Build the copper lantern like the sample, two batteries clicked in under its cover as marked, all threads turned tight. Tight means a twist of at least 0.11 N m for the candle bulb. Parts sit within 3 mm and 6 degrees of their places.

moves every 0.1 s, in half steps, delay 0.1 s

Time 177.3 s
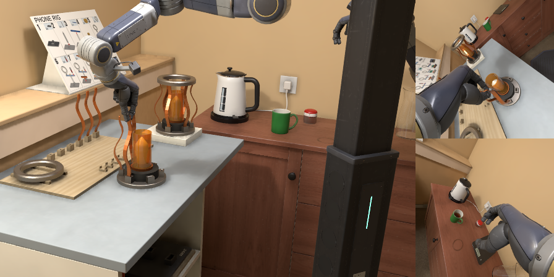C519 R630564735491598518457480588046t515516624i523577625m506577625r490541566l479539559e686576668 L449604602503600505457506410000t515460625i517445626m507455564r490458558l478459552e473521628

L504512499e500502500
L504512499e499502496
L503514497e499504496
L503514497
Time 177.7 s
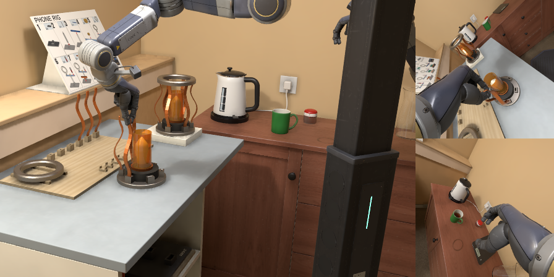C519 R630564735491598518457480588046t515516624i523577625m506577625r490541566l479539559e686576668 L449607602503600505457506410000t515460625i517445626m507455564r490458558l478459552e473522628

L502510499
L500506500
hold
hold
hold
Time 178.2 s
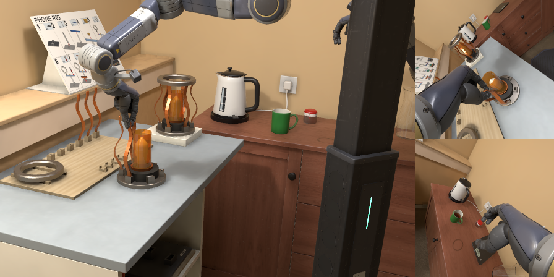C519 R630564735491598518457480588046t515516624i523577625m506577625r490541566l479539559e686576668 L449609602503600505457506410000t515460625i517445626m507455564r490458558l478459552e473523627

hold
Lt501496499i501503499
L503500497t500501500i500501500
Lt500502500i500499500
L502498499t500503500i499498500
Lt500503500i499496500
L502496499t500508500i499492500m500500502r500500502l500500502
